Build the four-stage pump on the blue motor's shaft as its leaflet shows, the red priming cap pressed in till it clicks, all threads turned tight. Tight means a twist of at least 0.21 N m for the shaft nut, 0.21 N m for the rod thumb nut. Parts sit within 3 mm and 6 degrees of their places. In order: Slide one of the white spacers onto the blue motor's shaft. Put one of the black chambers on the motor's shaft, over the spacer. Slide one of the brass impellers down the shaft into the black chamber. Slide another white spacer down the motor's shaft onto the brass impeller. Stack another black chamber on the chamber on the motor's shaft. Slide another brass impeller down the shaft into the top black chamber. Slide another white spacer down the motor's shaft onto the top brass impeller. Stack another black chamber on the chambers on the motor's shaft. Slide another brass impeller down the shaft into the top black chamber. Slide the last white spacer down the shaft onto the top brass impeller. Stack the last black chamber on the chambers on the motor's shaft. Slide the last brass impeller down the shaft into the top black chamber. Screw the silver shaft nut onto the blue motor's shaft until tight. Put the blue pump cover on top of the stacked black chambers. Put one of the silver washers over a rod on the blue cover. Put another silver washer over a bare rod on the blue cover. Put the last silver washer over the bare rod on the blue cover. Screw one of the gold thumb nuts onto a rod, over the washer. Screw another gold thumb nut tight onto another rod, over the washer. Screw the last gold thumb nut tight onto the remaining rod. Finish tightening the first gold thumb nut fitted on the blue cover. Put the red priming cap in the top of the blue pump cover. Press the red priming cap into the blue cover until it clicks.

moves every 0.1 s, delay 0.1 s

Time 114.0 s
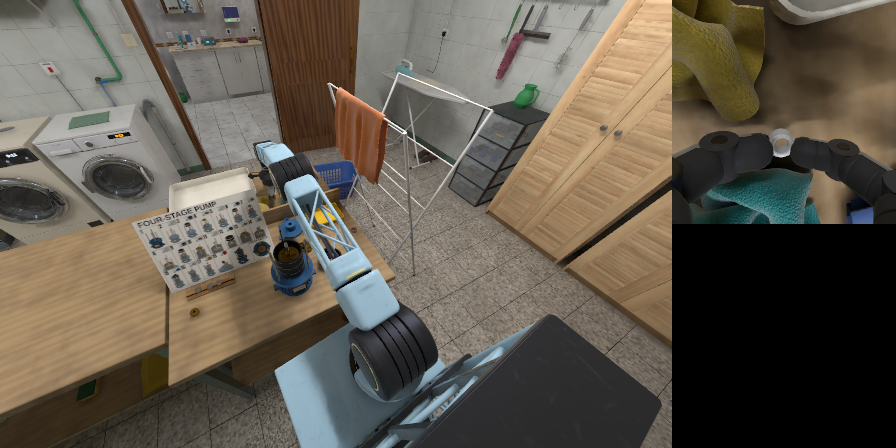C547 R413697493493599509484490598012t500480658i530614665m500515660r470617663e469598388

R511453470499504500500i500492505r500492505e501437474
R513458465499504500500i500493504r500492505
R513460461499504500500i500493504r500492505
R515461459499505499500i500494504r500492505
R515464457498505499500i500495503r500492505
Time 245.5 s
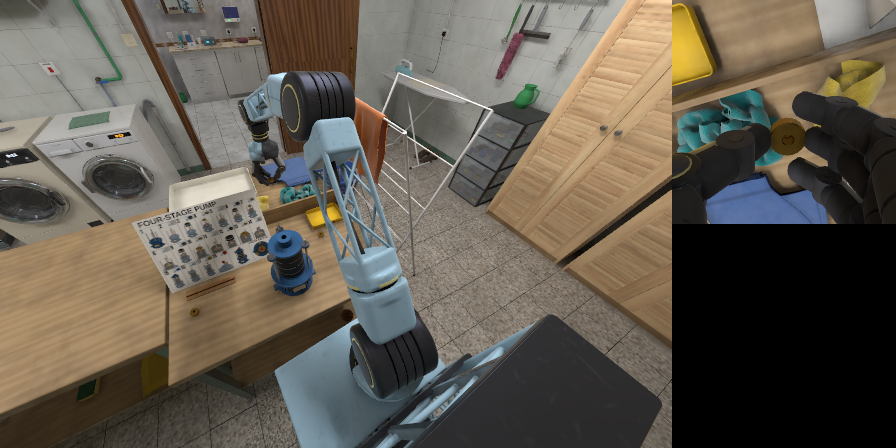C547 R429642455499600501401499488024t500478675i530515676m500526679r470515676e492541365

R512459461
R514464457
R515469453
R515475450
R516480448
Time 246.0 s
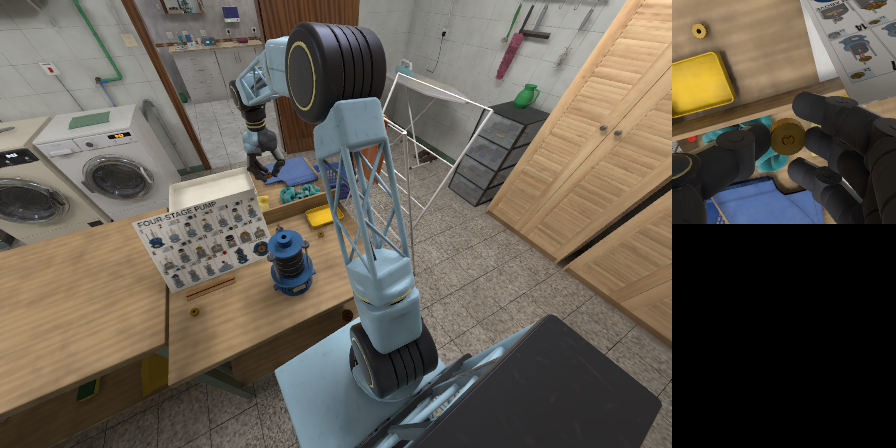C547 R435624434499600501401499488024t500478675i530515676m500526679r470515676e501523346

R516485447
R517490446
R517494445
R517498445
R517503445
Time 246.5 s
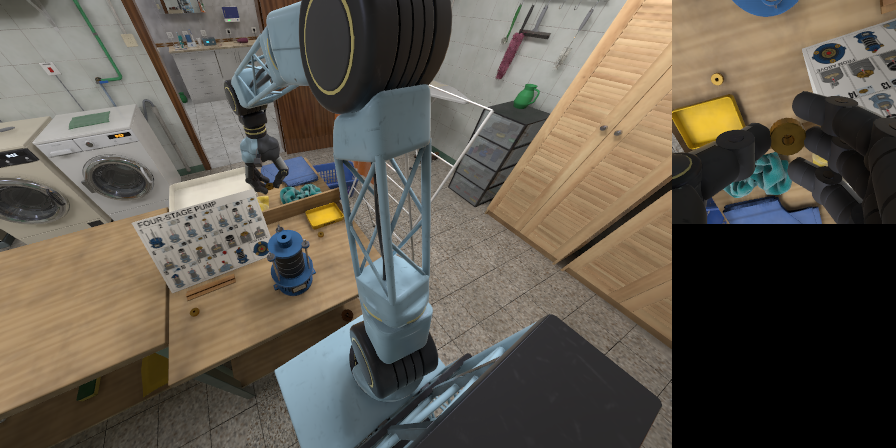C547 R443618407499600501401499488024t500478675i530515676m500526679r470515676e510511323

R516507446t500505499m500488496
R514511451
R512514459
R509515473
R505513485
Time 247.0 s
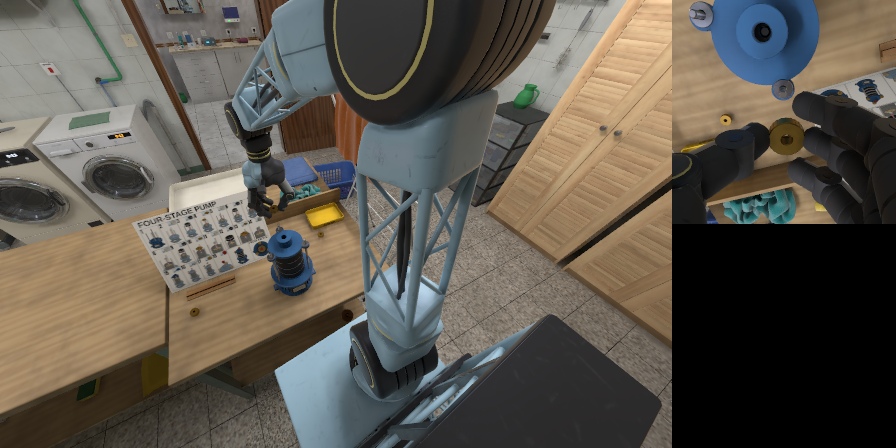C547 R451624382500600501401500488024t500477676i530515676m500525678r470515676e518504302

R502508494
hold
R500500500
hold
hold
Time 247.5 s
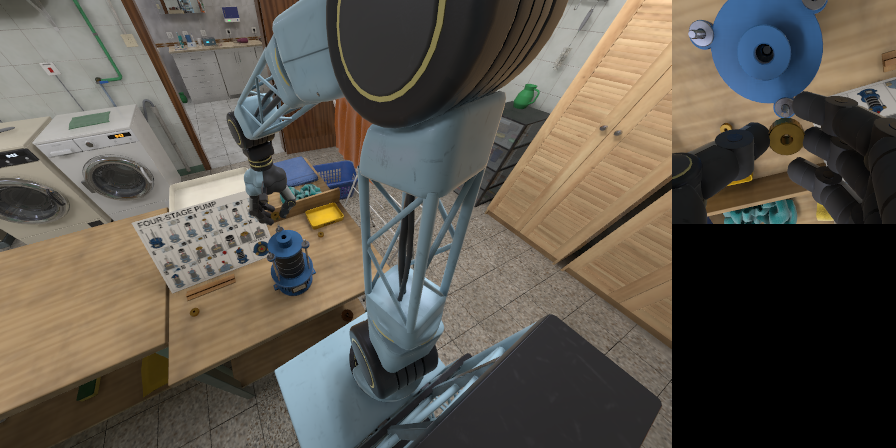C547 R451626381500600500401500488024t500477676i530515676m500525678r470515676e518504302

R500507500499500500500
R501515500498500501500
R501521501498500502500
R501519502498500502500
R501515501
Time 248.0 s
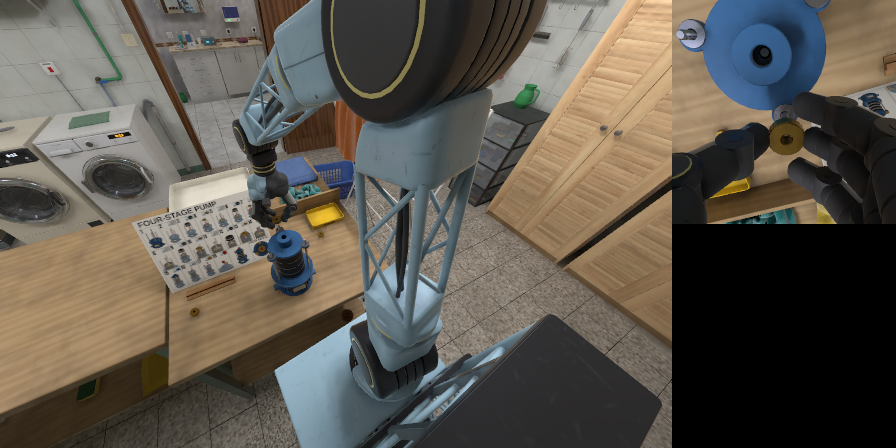C547 R452632381498600498401498488024t500477676i530515676m500525678r470515676e517505305

R500511500
R500509499501500500500
R500509499
R500508500502500499500
R500505500502503498500
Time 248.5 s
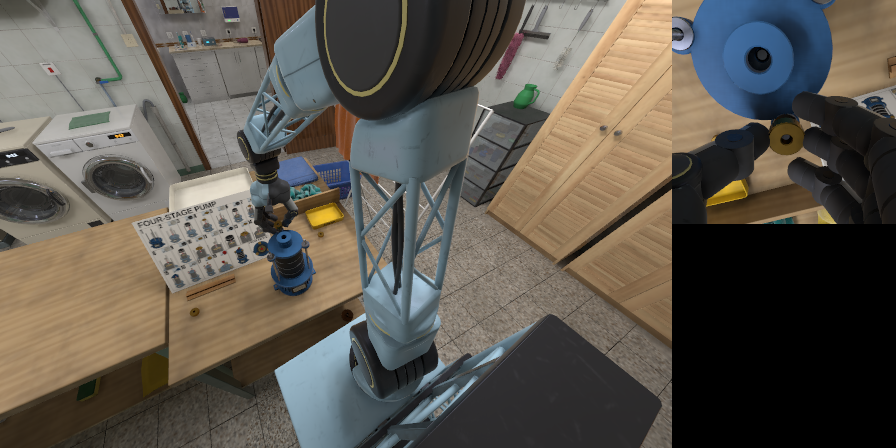C547 R452638381498600498401498488024t500477676i530515676m500525678r470515676e516506308

R500502499502518498500
R500500500501534499500
R500500500501543499500
R500500499500545499500t500508497m500490497
R500500499500545500500
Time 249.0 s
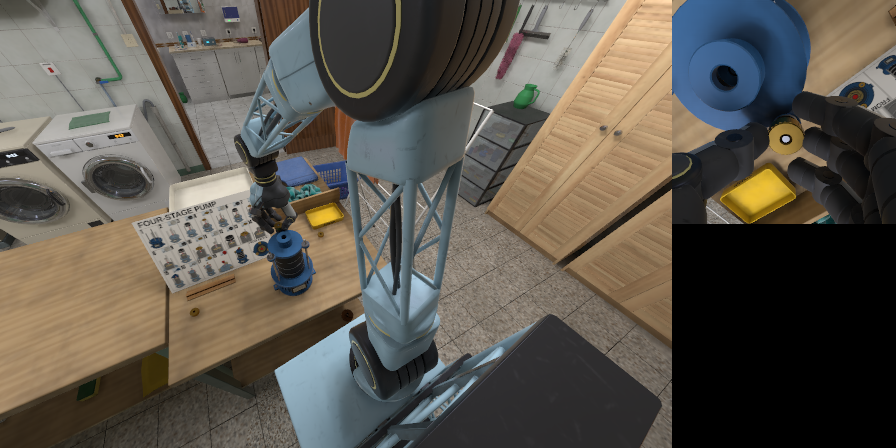C547 R452639381500600500409500541024t500477676i530515676m500524678r470515676e514506308

R500500499500545500500
R500500499501545500500
R500500499500545500500
R499500499500544500500
R499500499500545500500
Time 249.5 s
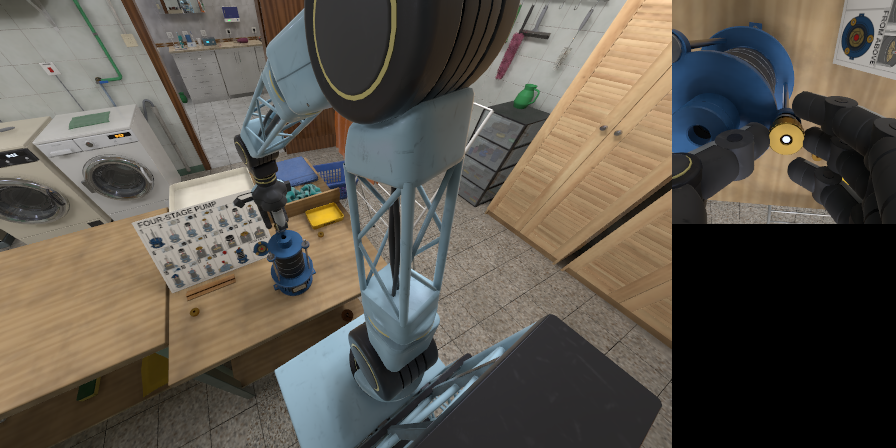C547 R452639380500600500457500590024t500477676i530515676m500525678r470515676e514506306

R499500499500545499500
R499500499500545500500
R499501499500545500500t500505498m500492498
R499500499501545500500t500502499m500497499
R499500499500545499500t500499500m500501500
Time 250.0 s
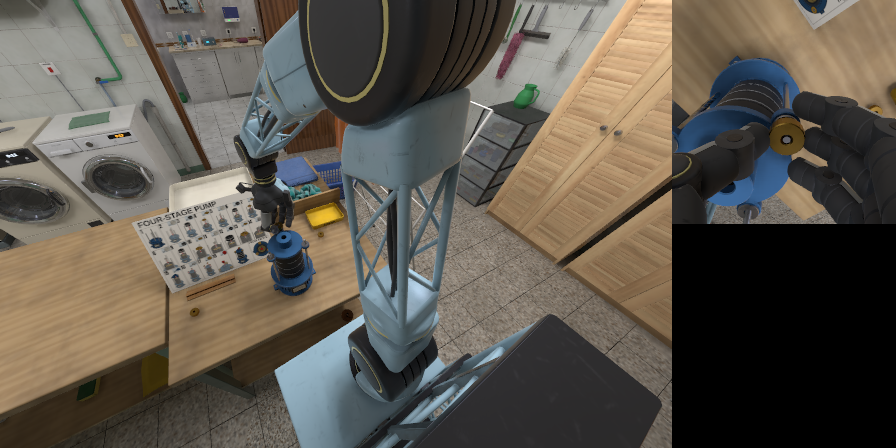C547 R451639380500600500533500594025t500477675i530515676m500525678r470515676e513506306

R499500499500537500500i500501500r500501500
R499500500500521500500t500499500i500502500r500502500
R500500500t500498500m500500499
Rt500496500i500504500m500502500r500504500
Rt500493500i500510501m500506500r500510501
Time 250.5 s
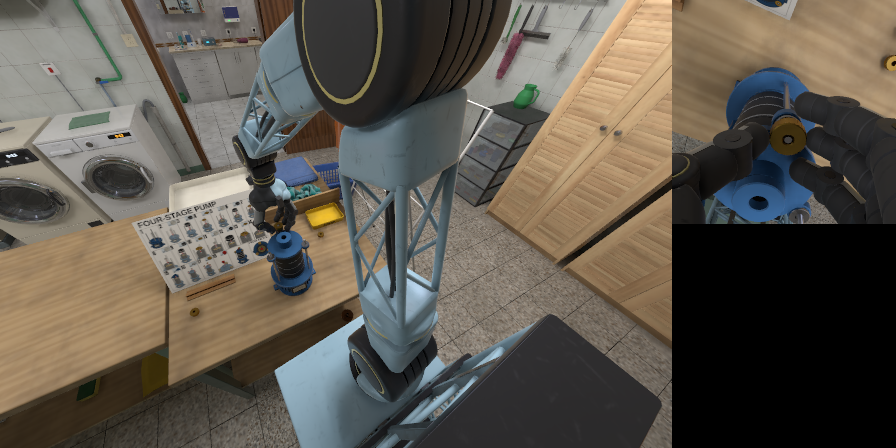C547 R451639380500600500569500573029t500475676i530516676m500528678r470516676e512506305

Ri500511501m500506500r500510501
Ri500509501m500503500r500509501
R500499500i500505501m500499500r500505501
R500494500m500497500
R500487500m500497500
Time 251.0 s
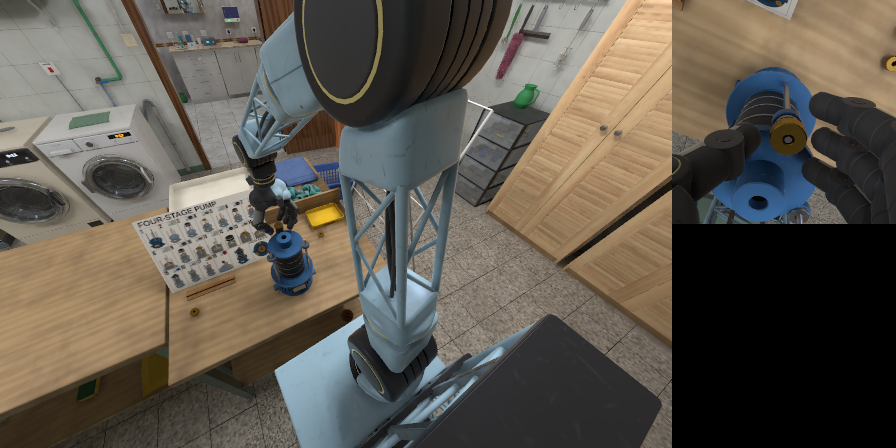C547 R451638380500600500569500573039t500469676i530528678m500532678r470528678e512506305

R500482500m500497500
R500481500
R500487500m500499500r500501500
hold
hold
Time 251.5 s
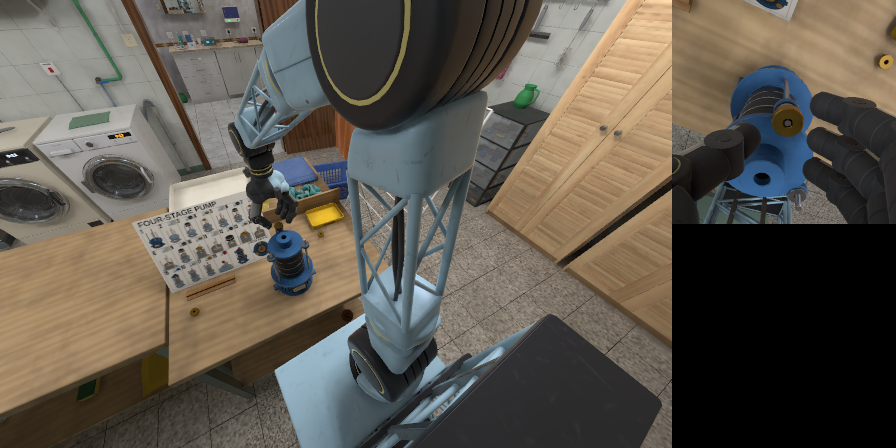C547 R451631380500600500568500573037t500469676i530528678m500529678r470529678e515505302

hold
hold
Rt500497501i500504501m500502501r500504501
Rt500484505i500524505m500516504r500519503
Rt500462506i500561499m500538505r500551503
Rt500447501i500574489m500552500r500575489
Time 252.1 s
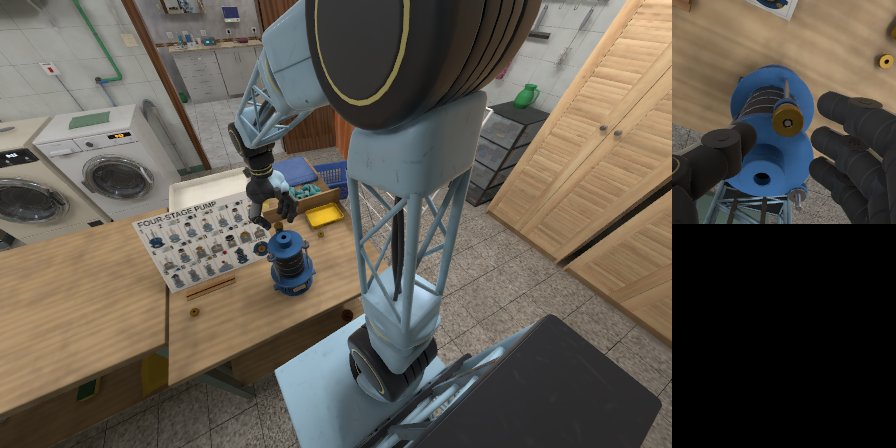C547 R451631380500600500568500573052t500462678i530541682m500537681r470539680e515505302

Rt500452496i500564480m500544496r500568481
Rt500471495m500528495
Rt500484495i500519488r500520488
Rt500492497i500511492m500505498r500511492
Rt500496498i500509493m500501499r500509493
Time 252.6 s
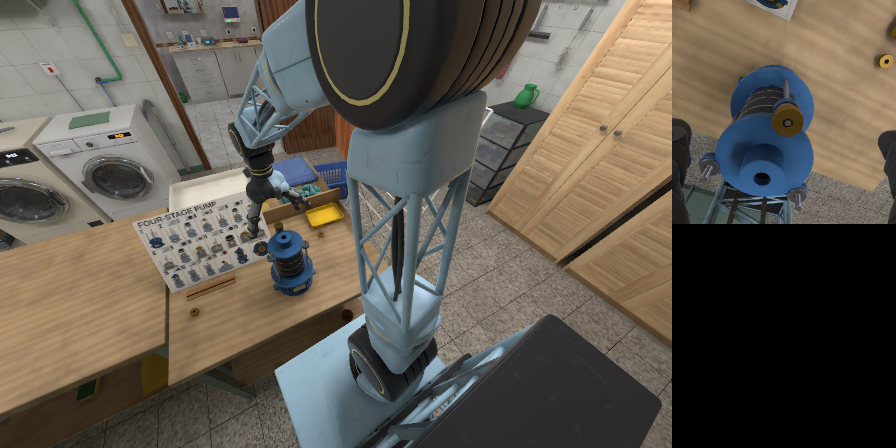C547 R451631380500600500568500573152t500410677i530618663m500590679r470618663e515505302

R500500500500492500500t500501499m500497499
R500500500500476500500t500506500m500494500
R500500501500462500500t500509500m500491500
R501500501500457500500t500510500m500490500
R501500501500456500500t500510500m500490500
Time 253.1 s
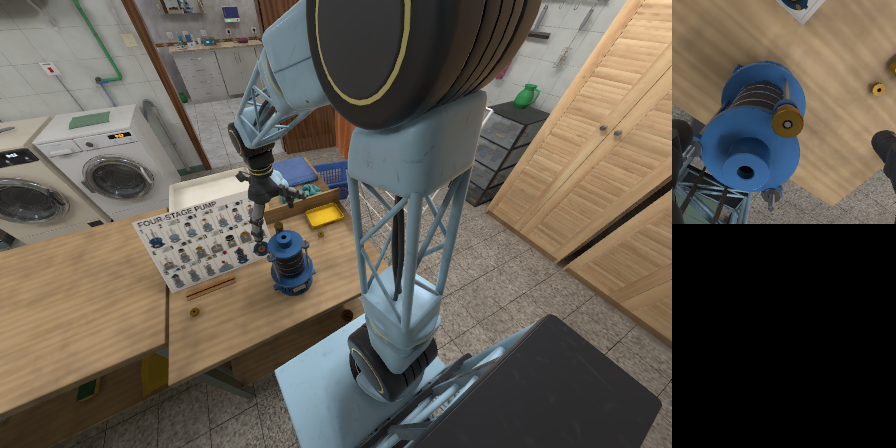C547 R451631380500600500538500592143t500415677i530624657m500582678r470624657e515505302

R500500500499456500500t500508500m500490500
R500500500499456500500t500507499m500489500
R500500501499456500500t500506499m500489500
R501500501500456501500t500506499m500489500
R500499501500456501500t500507500m500489500
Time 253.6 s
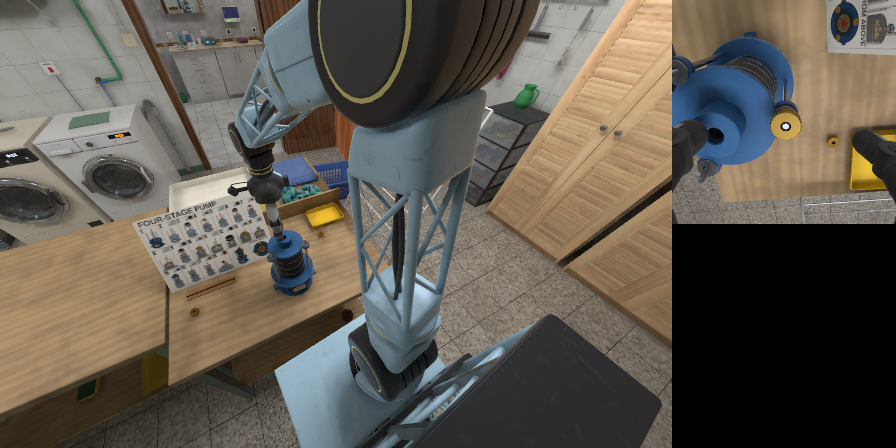C547 R451631380500600500463500593116t500427676i530624657m500566678r470624657e515505303

R500500500500456500500t500508500m500488500
R500500500500456500500t500509500m500488500
R500500500500456500500t500509500m500488500
R500499501500457500500t500509500m500489500
R500500501500457500500t500509500m500489500
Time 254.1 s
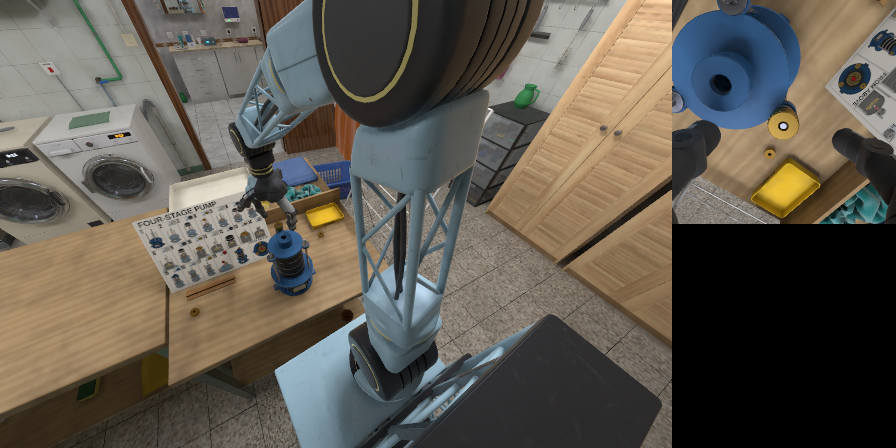C547 R451631380500600500408500540088t500437676i530624657m500549678r470624657e516505303

R500501501499456500500t500509500m500488500
R501500501499456500500t500509500m500488500
R500499501500456500500t500509500m500488500
R500499500500461500500t500510500m500495500
R500500500500477500500t500511500m500496500
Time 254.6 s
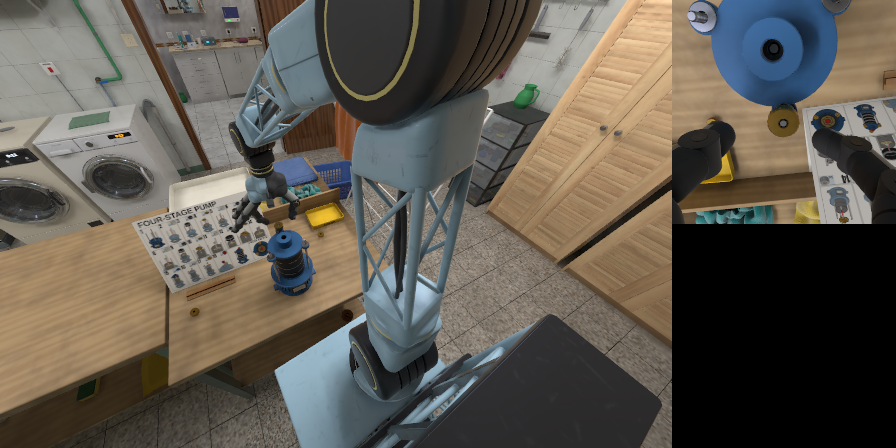C547 R451631381500600500406500465059t500449676i530624657m500532678r470624657e516505304

R500500500500492500500t500512500
R500500500t500512500
Rt500508500
Rt500502499i500499501m500494498r500499501
Rt500502500i500500499m500499500r500500499
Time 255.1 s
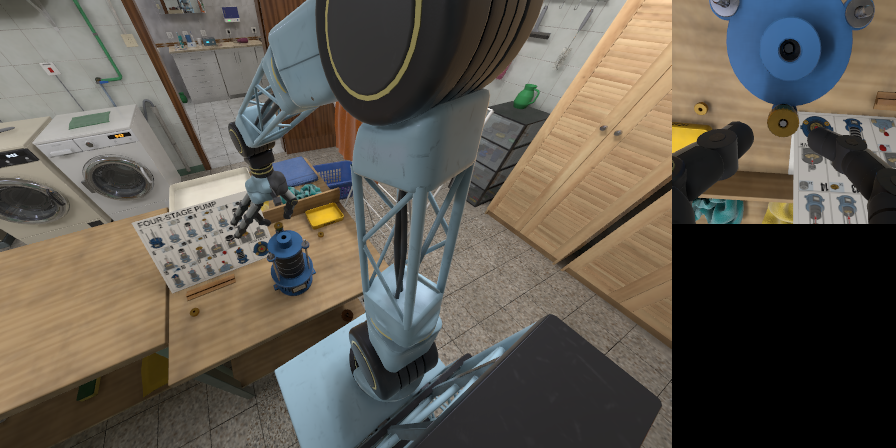C547 R451631381500600500412500453043t500464676i530624657m500529678r470624657e516505304

Rt500504500
Rt500504500i500500499m500498500r500500499
Rt500501500i500501499m500502500r500501499
Rt500502500i500501500r500501500
Rt500501500m500501500
R500505500m500499500
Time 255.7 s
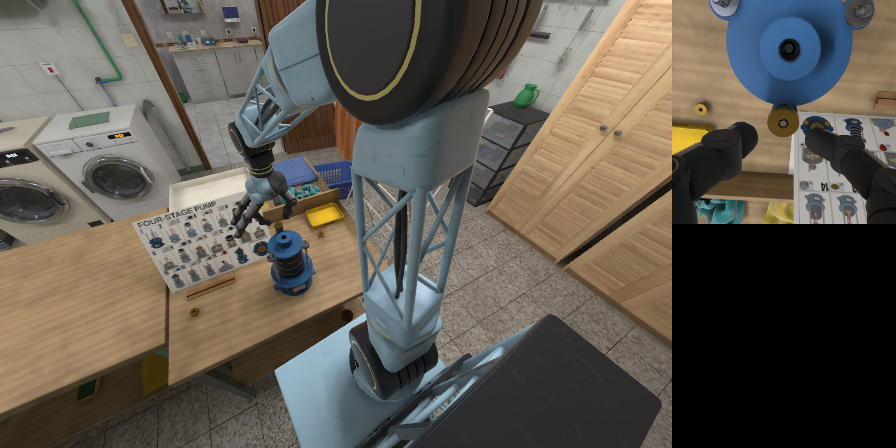C547 R451631381500600500412500453038t500467676i530625656m500528678r470625656e516505304

R500512500t500504499i500497503m500494499r500497503
R500517500t500502500i500499500m500499500r500499500
R500518500m500502500
R501512500i500501499m500503500r500501499
R500506500i500505496
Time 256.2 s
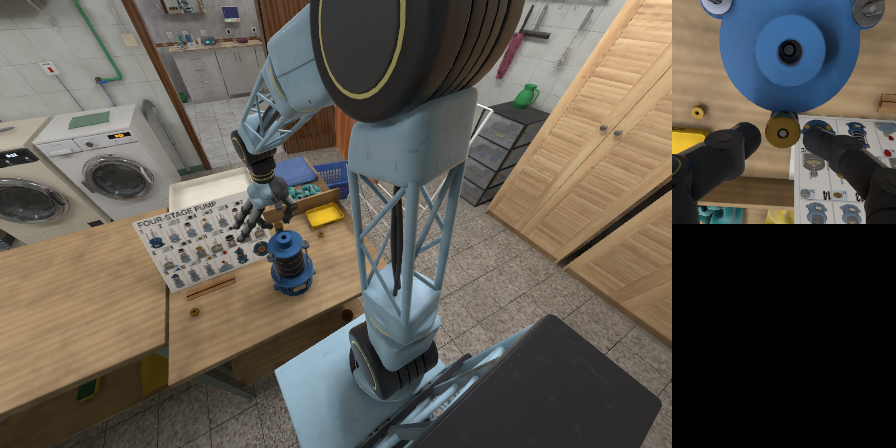C547 R451637381500600500412500453034t500469676i530621660m500526678r470623658e515506307

Ri500505496
Rm500500501
hold
Rt500503500m500499500
Rt500505500i500501499m500495500
R501500500500506500500t500505500m500494500
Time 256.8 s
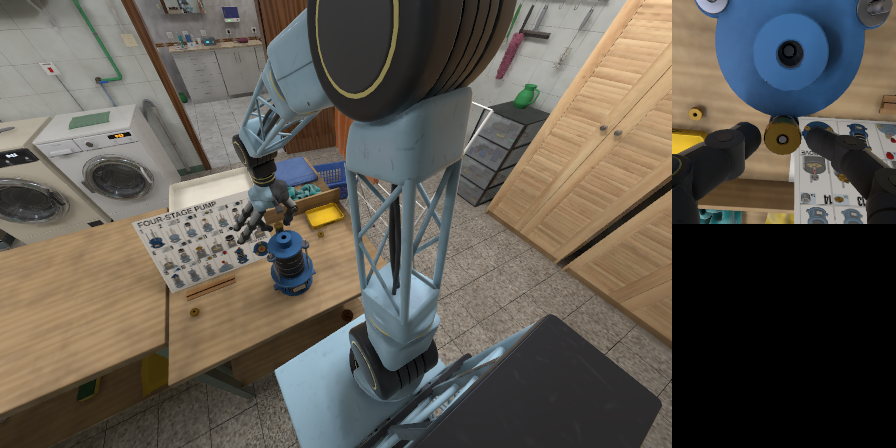C547 R451639381500600500412500453035t500470676i530624658m500528678r470625657e514506308

R501500500500521500500t500505500
R500500500500536500500t500501500m500499500
R500500500500544500500t500503499i500501499m500495498r500499501
R500500500500545500500t500507498i500497502m500489496r500493506
R500500500500545500500t500510497i500493506m500486495
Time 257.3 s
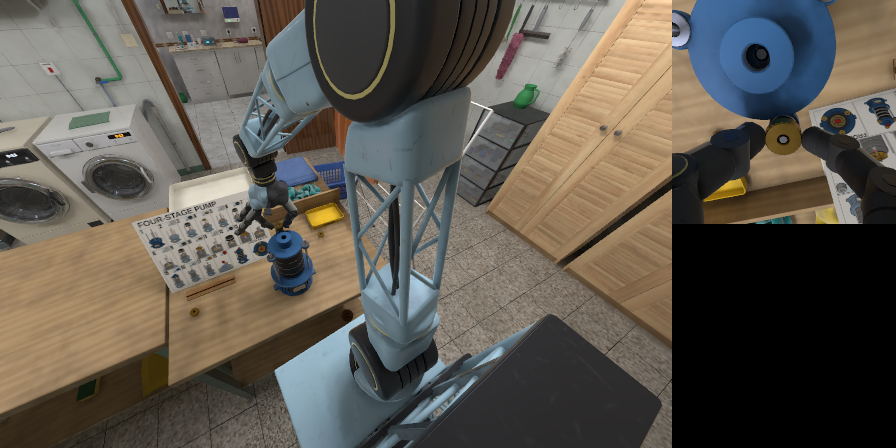C547 R451639381500600500400500493027t500473676i530623659m500524678r470624657e514506307

R500500500500545500500t500509497i500491507r500492506
R500499500500545500500t500510497i500493505m500486496r500492506
R500499500501545500500i500494504r500492506
R500499500501545500500i500493504r500492505
R500500499500545500500i500493505r500492505
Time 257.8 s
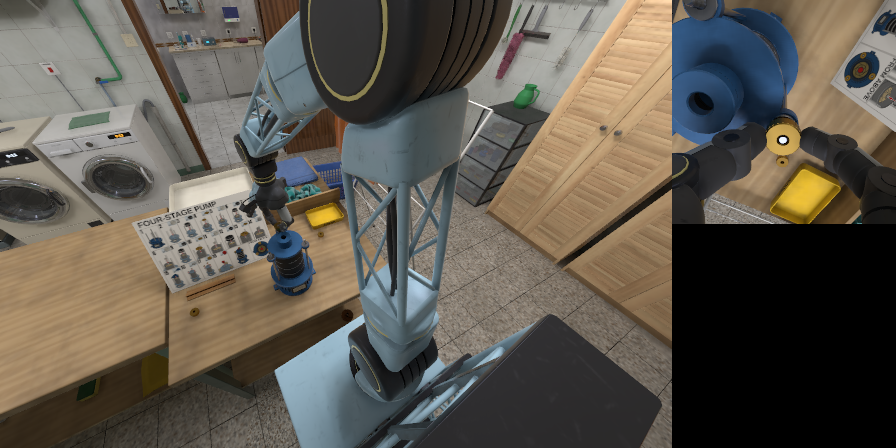C547 R451639381500600500430500572024t500475676i530611668m500522678r470612667e513506306

R500500500500545500500i500492505r500492505
R500500499500545499500m500486495r500492505
R500499499500545499500i500500499r500492505
R500500499500544500500i500500499r500494503
R500500499500544500500i500498501
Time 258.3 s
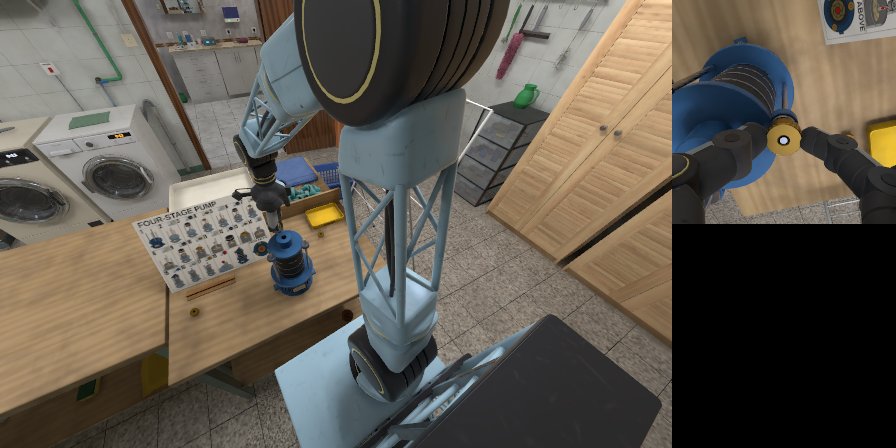C547 R451639381500600500494500600024t500475676i530602673m500522678r470601674e512506306

R500500499500545500500i500494503
R500500499500545500500i500494503r500498500
R500499498501545500500
R500500499501545500500i500497501r500497501
R499500499500545500500
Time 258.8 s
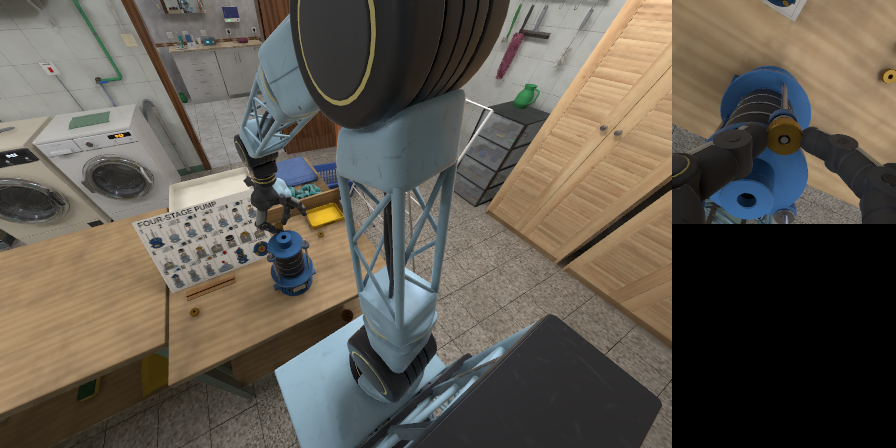C547 R451639380500600500566500575024t500475676i530597675m500523678r470596676e511506305

R500500499500545500500t500505498m500492497r500499500
R500500499500545500500t500501500i500501500m500499500r500501500
R499499499500543500500t500499500m500501500
R500500500500517500500t500499500
R500500500500483500500t500499500
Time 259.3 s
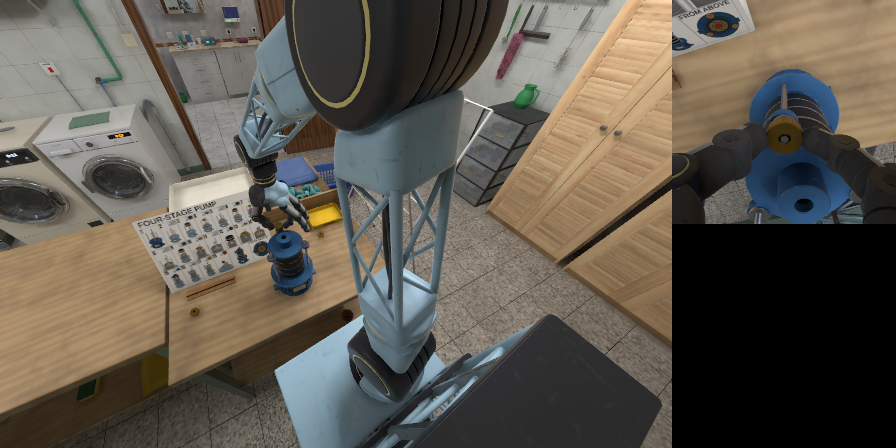C547 R451639380500600500600500507026t500475676i530597676m500524678r470596676e510506304

R501500500500460500500t500498500m500500499
R500500500500455500500t500495500m500503500
R501500500500455500500t500496500m500504500
R500500501499455500500m500503500
R500499501499455500500i500508495m500501500r500508496
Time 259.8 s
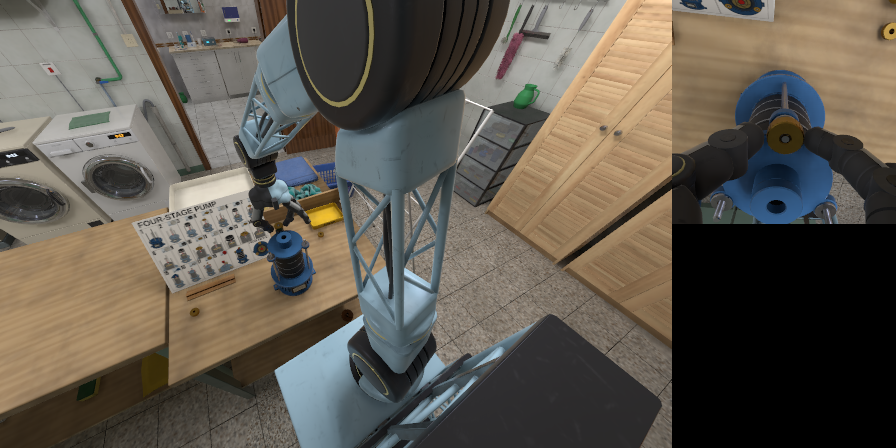C547 R451639380500600500582500557033t500471676i530597676m500527678r470596676e511506304

R500498501500455500500i500516491r500517490
R500498500500455500500i500520487r500520487
R501498500500455500500i500517488r500516489
R500499501499455500500i500513490r500512491
R500499501499455500500r500508494
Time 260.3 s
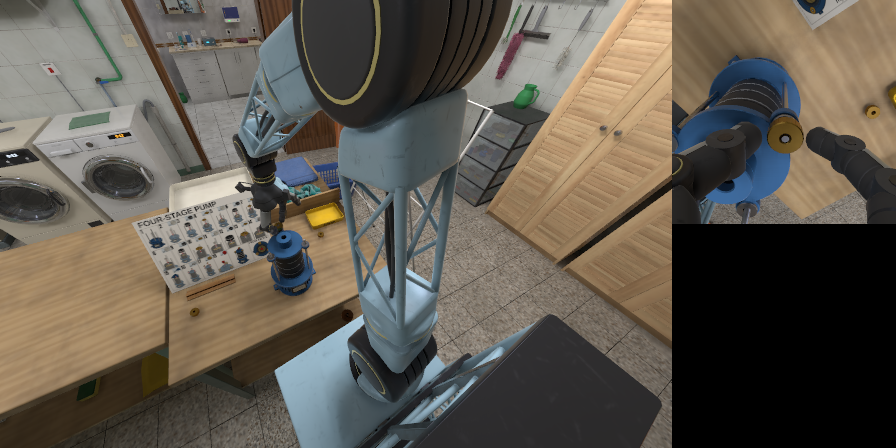C547 R451638381500600500517500599035t500470676i530615664m500528678r470615665e512506305

R500498500499455500500i500505496r500506495
R500499501500455501500r500504497
R500499500500455501500
R501500500500455500500
R500500500500455500500
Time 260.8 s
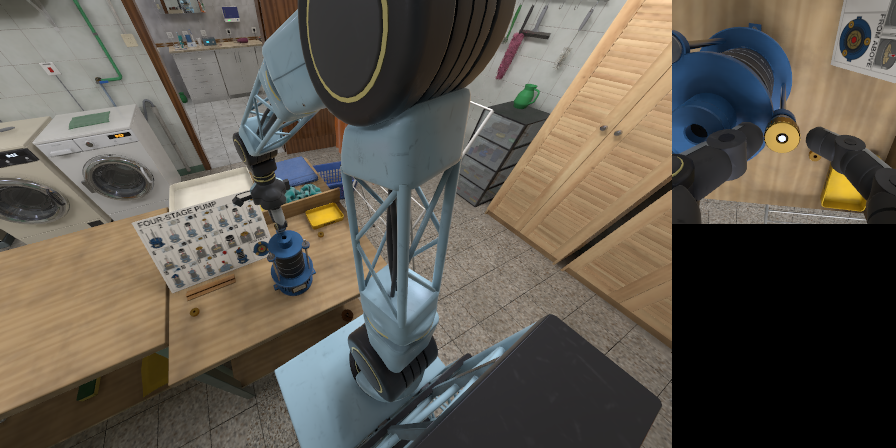C547 R451638381500600500442500582034t500471676i530624657m500528678r470624657e513506306

R500501501500456500500t500501500
R501502500500456500500t500504500m500496500
R500502500499455500500t500505500m500495500
R500502500499455500500t500505500m500495500
R500501500500455500500t500505500m500495500
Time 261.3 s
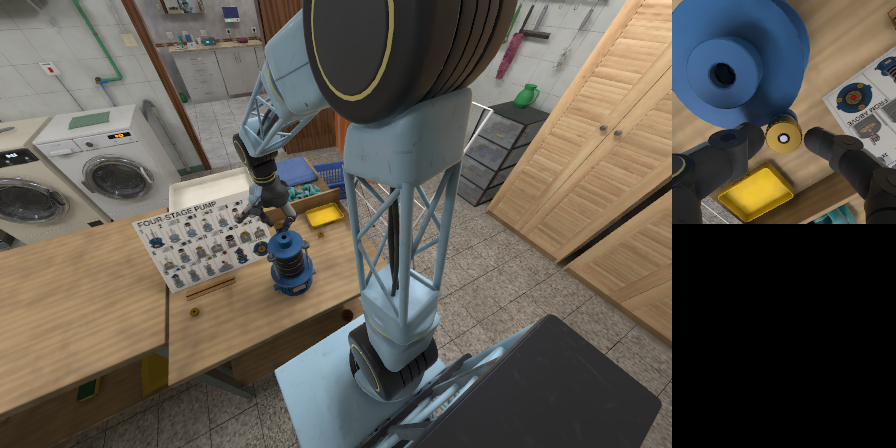C547 R451638381500600500401500517030t500473676i530624657m500526678r470624657e514506307

R500501500500456500500t500503499m500496499
R499501499500471500500t500505498i500496504m500491497r500495504
R499501500500504500500t500509496i500493506m500486494r500493506
R500500500500532500500i500493506r500493506
R500500500500544500500t500510497i500492506m500486496r500492506
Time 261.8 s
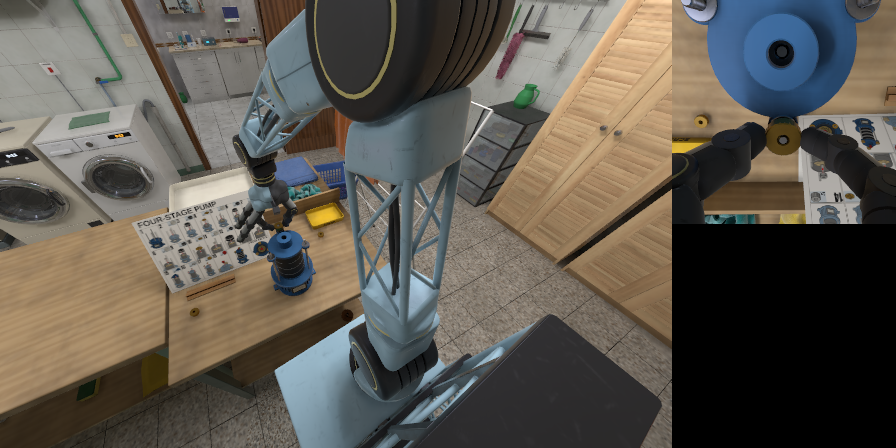C547 R451639381500600500406500466024t500475676i530621660m500522678r470621660e514506307

R500500501500546500500i500492506r500492506
R500500500501546500500i500492506r500492506
R500500500501545500500i500492505r500492505
R500500500500545500500i500492505m500487495r500492505
R500500500500545500500r500493504
